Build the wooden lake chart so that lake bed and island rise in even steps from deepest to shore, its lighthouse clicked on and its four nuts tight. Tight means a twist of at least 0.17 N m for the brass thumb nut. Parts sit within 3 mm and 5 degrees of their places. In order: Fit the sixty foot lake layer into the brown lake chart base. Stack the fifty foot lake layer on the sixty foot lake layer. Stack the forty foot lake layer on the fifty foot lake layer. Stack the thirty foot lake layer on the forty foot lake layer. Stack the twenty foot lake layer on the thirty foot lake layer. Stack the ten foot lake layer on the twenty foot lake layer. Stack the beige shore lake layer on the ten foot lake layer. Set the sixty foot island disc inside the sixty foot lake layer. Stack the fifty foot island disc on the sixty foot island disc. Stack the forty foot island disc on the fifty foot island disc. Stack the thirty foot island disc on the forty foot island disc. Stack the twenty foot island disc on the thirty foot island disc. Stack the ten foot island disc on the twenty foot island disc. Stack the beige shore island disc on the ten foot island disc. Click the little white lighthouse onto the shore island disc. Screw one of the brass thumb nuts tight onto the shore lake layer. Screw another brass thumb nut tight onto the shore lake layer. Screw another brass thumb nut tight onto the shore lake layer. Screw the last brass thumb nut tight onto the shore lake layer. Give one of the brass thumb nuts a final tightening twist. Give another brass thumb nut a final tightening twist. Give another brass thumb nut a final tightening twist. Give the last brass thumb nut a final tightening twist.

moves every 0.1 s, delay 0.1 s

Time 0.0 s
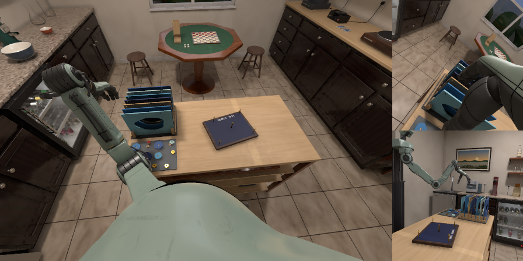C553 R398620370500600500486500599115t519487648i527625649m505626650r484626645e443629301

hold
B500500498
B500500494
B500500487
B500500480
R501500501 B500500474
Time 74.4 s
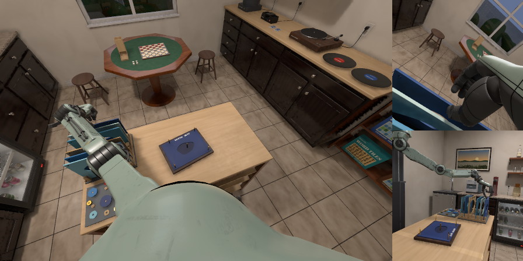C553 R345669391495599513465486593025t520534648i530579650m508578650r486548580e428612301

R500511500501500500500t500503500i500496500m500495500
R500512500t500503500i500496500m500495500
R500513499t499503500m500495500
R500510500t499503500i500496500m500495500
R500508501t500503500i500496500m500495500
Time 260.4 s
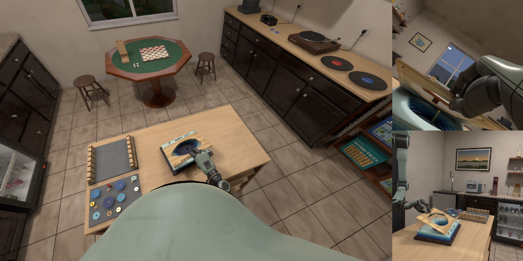C553 R495704354459558570471419550000t520545649i532564649m507565648r487551567e490665232

R502514498i500501500
R502518497t500500499m500501500
R502518497i501501500m500502500
R501516498t500501500i500501500m500502500
R501514499t500498500i500506500m500506500r500500501
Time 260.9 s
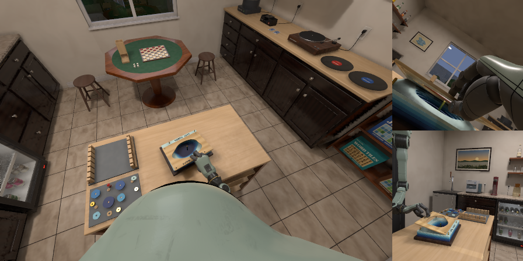C553 R496713352459558570471419550006t520541649i533566650m507567648r487551567e491665235

R501512499t500493499i501510500m501512501r500498506
R502507498t500490499i499515500m501514502
R503503495t500486498i498513500m501513501r500499506
R505499492t500488499i498510500m500511500r500499506
R506496489t500494500m500507500r500499506
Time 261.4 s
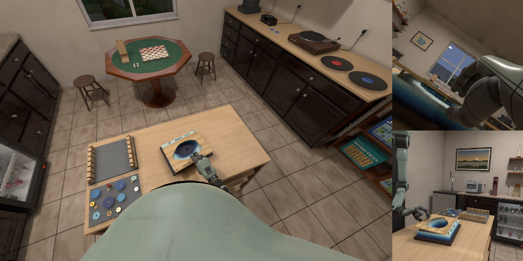C553 R498717350459558570470419550035t519529648i531583649m508583649r487549574e492666236

R506493489t500499501m500503500
R505489491m500499500
R503486495
R502484498
R500482500499497498500
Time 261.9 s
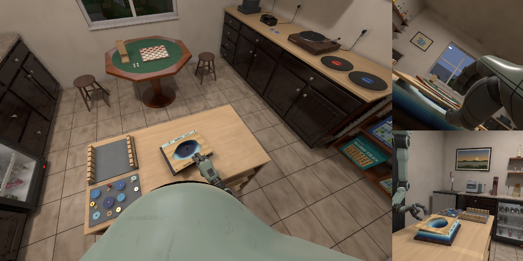C553 R500711346459559570470419551042t519525649i531586650m508587649r487548579e489665233

R498482501499494496500
R496482502498489494500
R494483503496484491500
R490486505496481489500
R486491506496480488500
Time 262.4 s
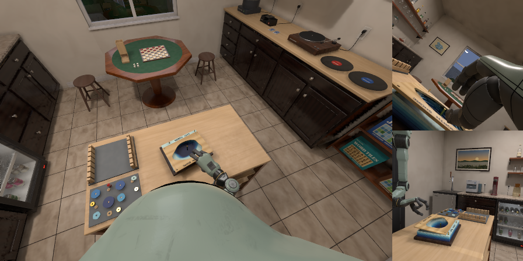C553 R497702346454568556448428545042t519525649i531586650m508587649r487548579e493666237

R482494507495479487500
R479496507495479487500
R478498507495479487500
R478500507496479488500
R477502507496479488500
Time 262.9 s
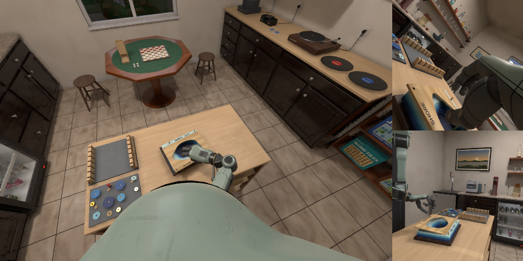C553 R487701349455583533420446527042t519525649i531586650m508587649r487548579e500666248

R476504507495479487500
R476505507495479487500
R476506506495480488500
R476507506495480488500
R476507506496479488500
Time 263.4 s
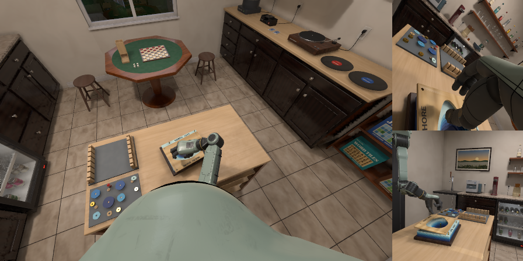C553 R475704351469594509405469495042t519525649i531586650m508587649r487548579e503663267

R476508505496480488500
R476510505495480487500
R476512505495480487500
R477512505496481488500
R482509504497485491500
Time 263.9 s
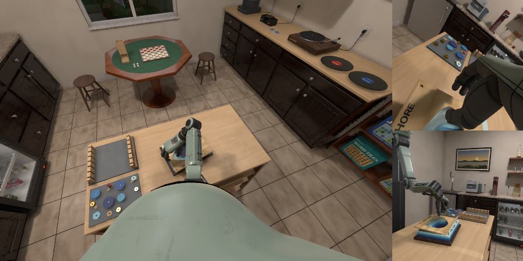C553 R461711354495600492410492457042t519525649i531586650m508587649r487548579e494654291

R488505502498490494500
R495502500499495497500
R499501500
hold
hold
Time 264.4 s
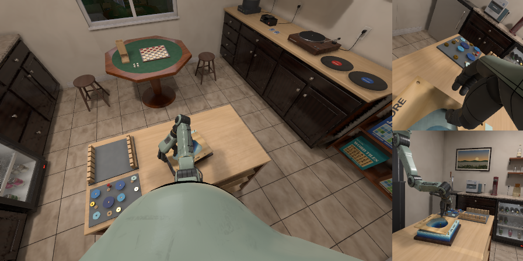C553 R458713354502599489415496448042t519525649i531586650m508587649r487548579e491651296

R499502501
R499505501
R499507501
R498509500
R499510499
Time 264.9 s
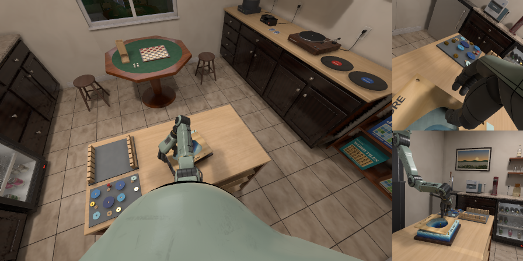C553 R458715355501599489414496449042t519525649i531586650m508587649r487548579e491650296

R500509499
R500507499
R500504499
R500502499
hold
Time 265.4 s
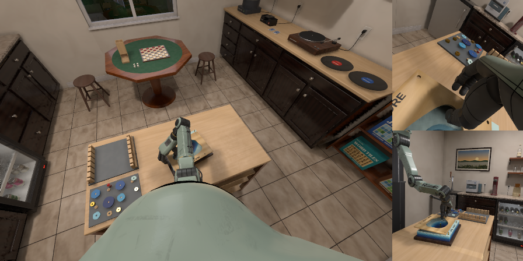C553 R458719354501599489414496449042t519525649i531586650m508587649r487548579e491650296

hold
R501500501501499501500t500502500
Rt500505500i500496500m500496500
R501500501
Rt500504500
Rt500504500i500496500m500496500
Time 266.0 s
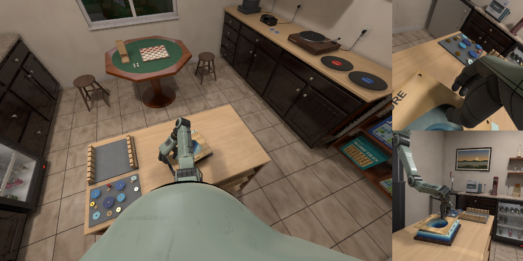C553 R458719355501600490415495448035t520529649i531583650m508584649r487548579e491650296

Rt500504500
Rt500499500i500496500m500496500
Rt500500499i500501500m500501500
Rt501515496i499494498m500495498r500500499
Rt503531490i498488496m500488495r500500496
Rt504539485i498481494m499482493
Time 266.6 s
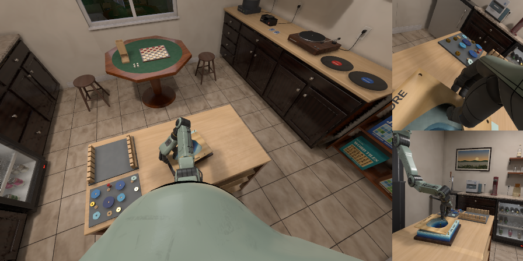C553 R458719355501600490415495448029t519532648i531580649m508580649r487548579e491650296

Rt504536486r500500496
Rm499482493r500500497
Ri497481494r500500497
Rr500501497
hold
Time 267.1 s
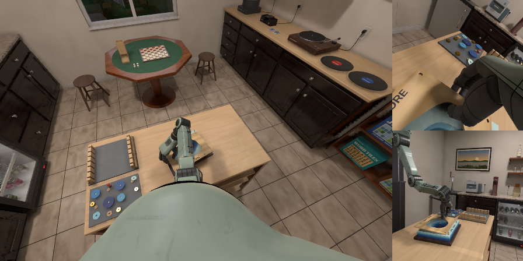C553 R458719355501600490415495448025t519535648i531579649m508579649r487549573e491650296

Rr500501497
hold
Rr500501497
hold
hold
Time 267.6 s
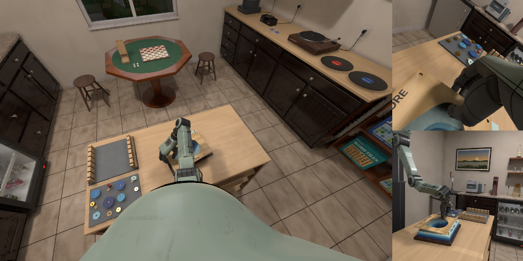C553 R458719355501600490415495448025t519535648i530579649m508579649r487551568e491650296

Rr500501499
R500499500
R500498500501500499500
R500497500
R500497500501500498500
R500497500
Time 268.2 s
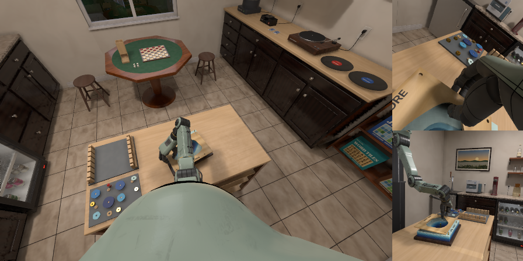C553 R458718355502600491415497448025t519535648i530579649m508579649r487551567e491651296

R499498500501500499500
hold
R500499500
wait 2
R500499500
R500498500501499499500
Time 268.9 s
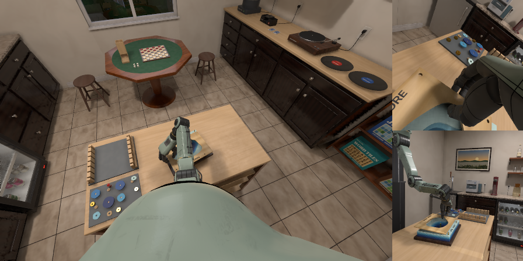C553 R458718355503600492415498448025t519534648i530579649m508579649r487551567e490651295

R500497500
R499497499500500498500
R499497499
hold
hold
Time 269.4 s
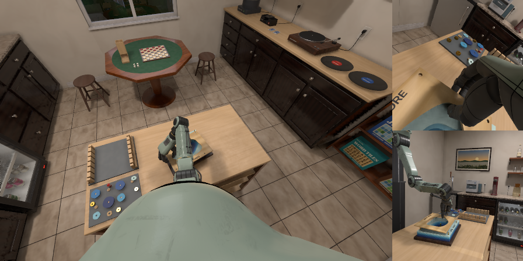C553 R458717354505600492415500447025t519534648i530579649m508579649r487551567e490651295

R500499500
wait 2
R500499500501500499500
R501498500502500500500
R501496499504500501500
R502494499504501502500
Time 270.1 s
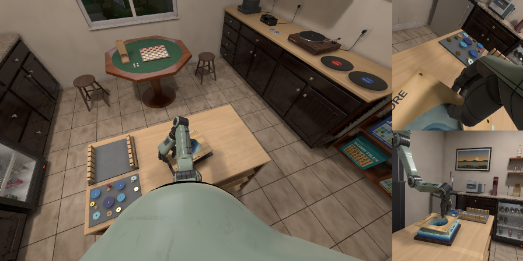C553 R458716355504600494415500447025t519534648i530579649m508578649r487551567e490652294

R502493499504501502500
R501492500504501501500
R500493502503501500500
R500493503
R500495503501500500500
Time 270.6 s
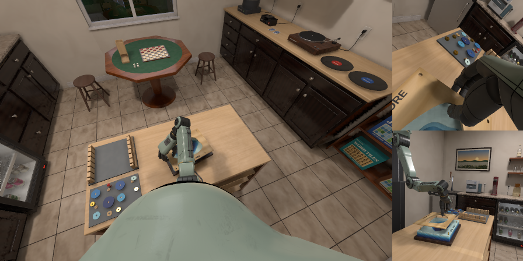C553 R458712355501600500414501449025t519534648i530579649m508578649r487551567e491654290

R500496502
R500498501
hold
hold
R500499501
R500499502500501500500
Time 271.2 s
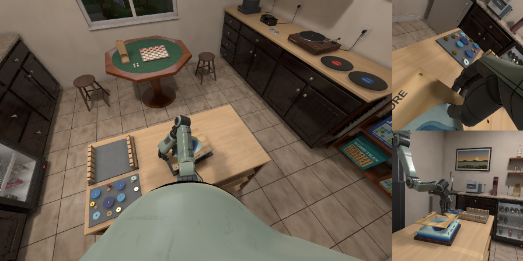C553 R458711356501600501414501449025t519534648i530579649m508578649r487551567e491654290

R498499504500504500500
R497498506500507499500
R496497509500510499500
R495497512500512500500
R495497515500515500500
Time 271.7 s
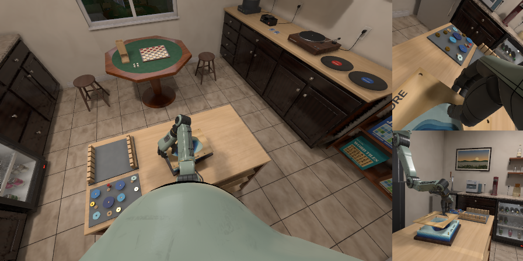C553 R457710359501600500408501460025t519534648i530579649m508578649r487551567e492654291

R495497517501517500500
R495497518501518500500
R496497518501518500500
R498497519501518500500
R500497519500518499500
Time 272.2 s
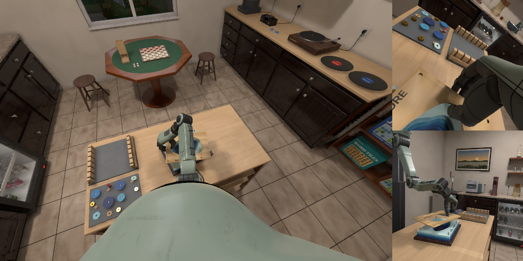C553 R454709369500600500400500492025t519534648i530579649m508578649r487551567e492653292

R501498519500517499500
R502499518501517500500
R503499518501518500500
R504499518501518499500
R506499517501518499500
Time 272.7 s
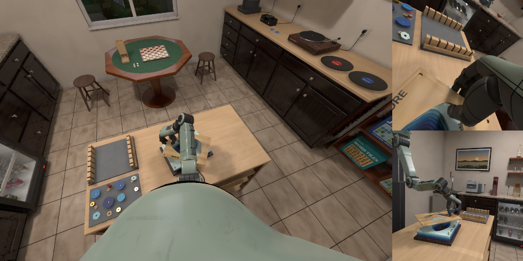C553 R455708380500600499403500526025t519534648i530579649m508578649r487551567e493653292

R507500517501518500500
R508500517500518500500
R509499516500517499500
R510499515501517499500
R511500514501518500500
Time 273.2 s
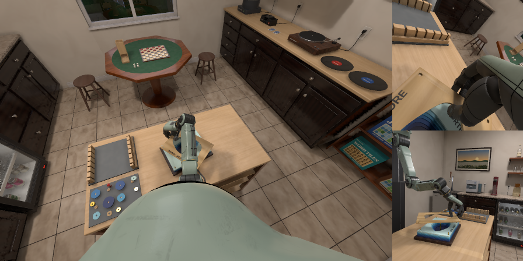C553 R460708389500600499418500557025t519534648i530579649m508578649r487551567e494654291

R512499514500518500500
R513499514500518499500
R514499513500518499500
R514500510500516499500
R509500506500510499500
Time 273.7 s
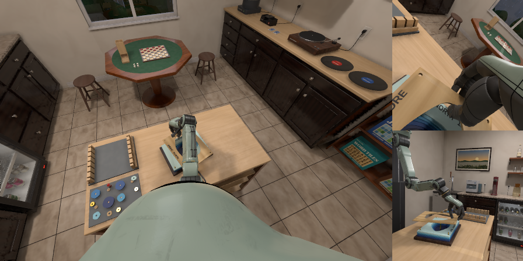C553 R467708397499600500442500581025t519534648i530579649m508578649r487551567e494654289

hold
hold
hold
R507499503500507500500
R515499507499515500500
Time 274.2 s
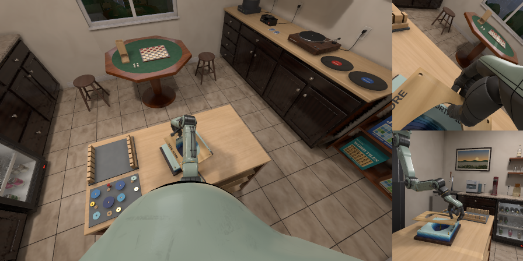C553 R469708398500600500448500585025t519534648i530578649m508578649r487551567e494655289

R518499508499518500500t504537485i498483495m500484494
R517499507500518499500
R517500505500518499500
R518500504499518500500
R519499504499518499500
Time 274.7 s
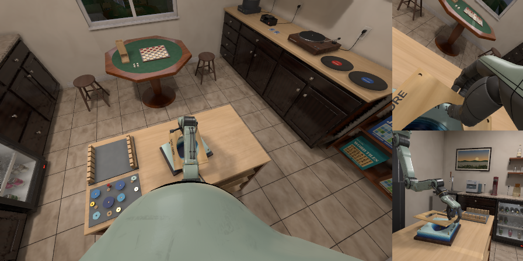C553 R478708401499600500479500598025t519535648i531579649m509579649r487551567e495656287

R519499502500517499500
R518499500500517499500
R519500499500518499500
R518500498499518500500
R518500496499518500500
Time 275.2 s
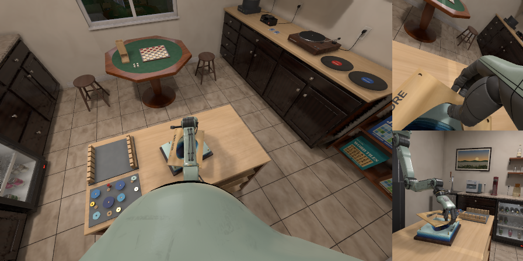C553 R489708402499600500514500599025t519535648i531579649m509579649r487551567e495656286

R518499495499518499500
R518500494499518499500
R517500493500517500500
R516500492500517500500
R516501490499518500500
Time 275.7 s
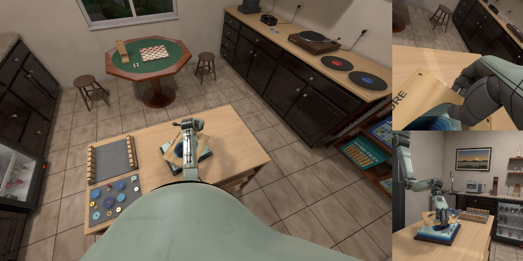C553 R499709399499600501546500589025t519535648i531579649m509579649r487551567e495657284

R516501489499518500500
R515501488499518499500
R514501488499517499500
R512502488499516500500
R510502488499515500500
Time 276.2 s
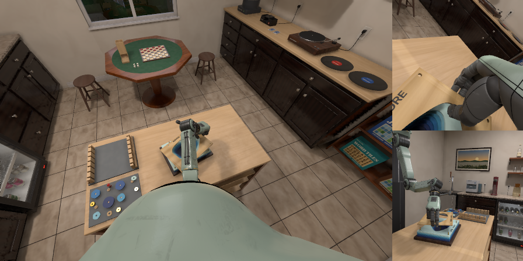C553 R507709392499600501573500568025t519535648i531579649m509579649r487551567e494658282

R508501490499513500500
R506500492499510500500
R504500495499507501500
R503500496499504501500
hold
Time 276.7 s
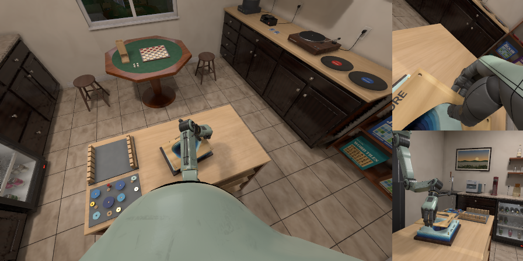C553 R511710388499600501585500552025t519535648i531579649m509579649r487551567e494658282

hold
hold
R498501502
R497502504
R496504507500501501500
R495506508
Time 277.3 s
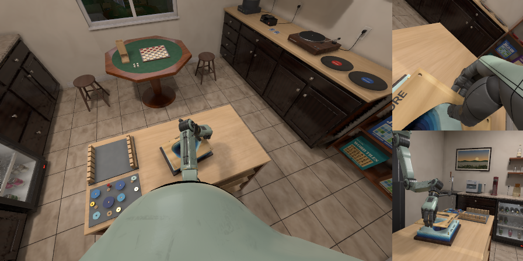C553 R511711389499600500585501552025t519535648i531579649m509579649r487551567e494658283

R494507508499501500500
R495506507
R498507504
R500507501
R500505500
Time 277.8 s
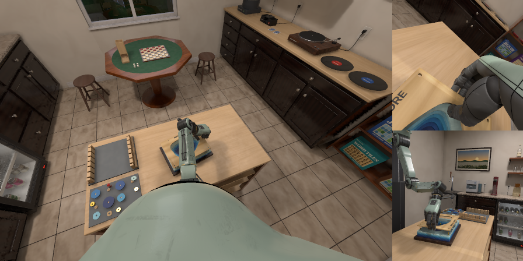C553 R508715392499600500586501551025t519535648i531579649m509579649r487551567e493656287

R500503500
R500501500500500501500
hold
hold
R501500499
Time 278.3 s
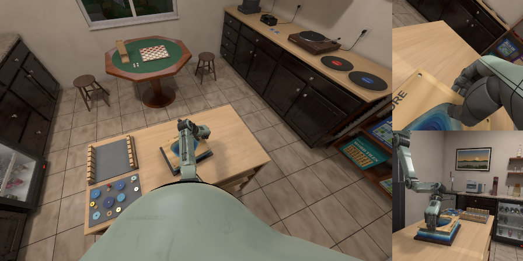C553 R508716392499600500586501551025t519535648i531579649m509579649r487551567e493656287

R501502499
R500504499
R500505500
R500504500
R500503500
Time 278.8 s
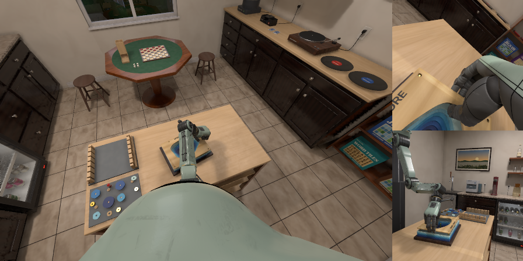C553 R508719392499600500586501551025t519535648i531579649m509579649r487551567e493656287

hold
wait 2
R500499500
R500498500500500500500
R500500500501500500500
R500502499501500499500
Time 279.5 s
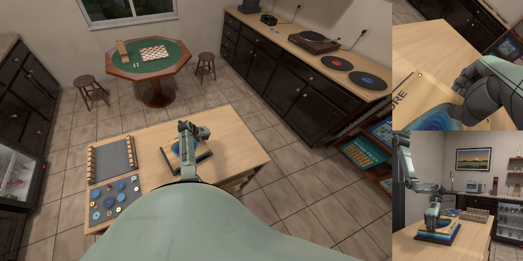C553 R508719392499600500586501551025t519535648i531579649m509579649r487551567e493656287

R500503499
hold
R499501500
hold
Rt505537485m498483493
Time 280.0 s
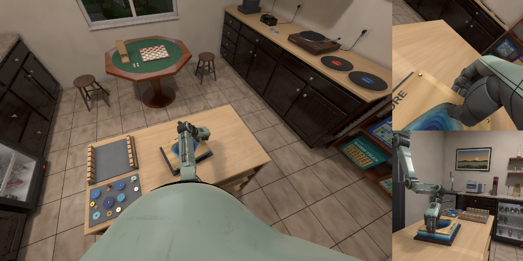C553 R508720392500600501586499550025t519535648i531579649m509579649r487551567e492656287

hold
R500500500500500500500t504528490i499487496m499487495
Rt501510498i500496499m501496499
R500500500500501500500t500499500i500501500m501500500
Rm501501500
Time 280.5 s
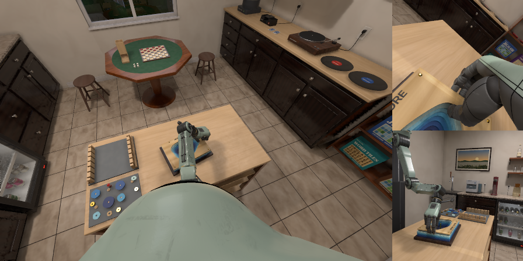C553 R508720392501600502586499551026t519534648i531579649m508579649r487551567e492656287

R500501500500500500500i500501500
R500500500500499500500t500500499i500501500m500501500
Rt500498500i500503500m500503500
R500497500t500497500i500504500m500504500
R500494499t500496500i500503500r500499502
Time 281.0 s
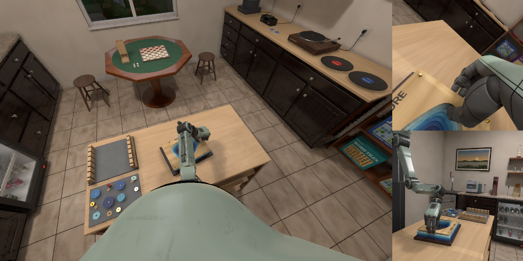C553 R508720392501600502586498551031t519531648i531582650m508581649r487551567e492656287

R500487499i500501500m500501500r500498506
R500480500t500499500i500499500r500499506
R500481500r500499507
R500485500r500499506
R500492500r500499505
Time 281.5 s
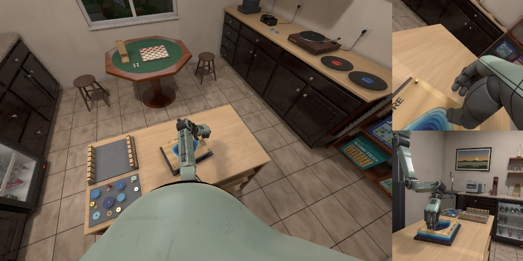C553 R508712392501600502586498551037t519528648i531584650m509584649r487550574e492656286

Ri500501500r500499503
hold
Rr500500501
R499500499t500497500i500503500m500503500
R496500497t500494500i500506500m500506500
R490500493500499500500t500491500i500509500m500509500
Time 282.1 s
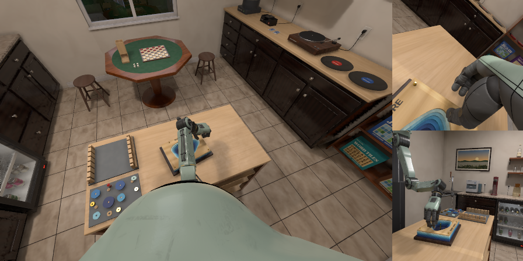C553 R508710392501600502586498551038t519528648i531585650m509585649r487548580e492656286

R481500485500497500500t500489500i500510500m500511500
R472500478500496500500t500489500i500511500m500511500
R464500473500495500500t500490500i500509500m500509500
R459500470500494500500
R458500469499494500500
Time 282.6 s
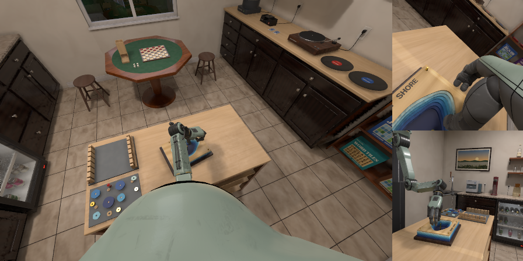C553 R496710383501600502583498555068t519513648i531600650m509600649r487548580e490660277

R458500469499494501500
R458500470499494501500
R458501469499494500500
R458502469499494500500
R457502469499494501500
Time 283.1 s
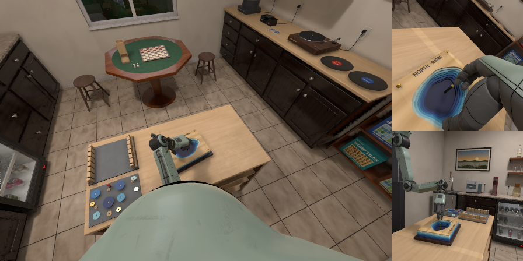C553 R473710366501600502576498565073t519510648i531602650m509602649r487548580e487663264

R457503469499494501500
R458505469499494501500
R458506469499494501500
R458505469499494501500
R458505469499494501500
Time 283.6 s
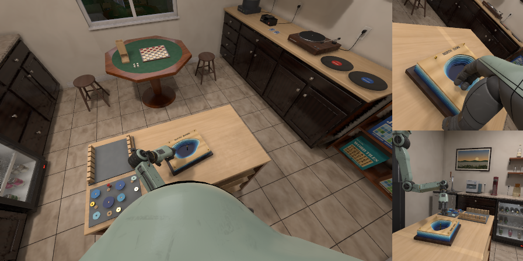C553 R449712349501600502568498573073t519510648i531602650m509602649r487548580e485664256

R457506469499494501500
R457506469499494500500
R457506470499494500500
R457506470499494501500
R457506469499494501500
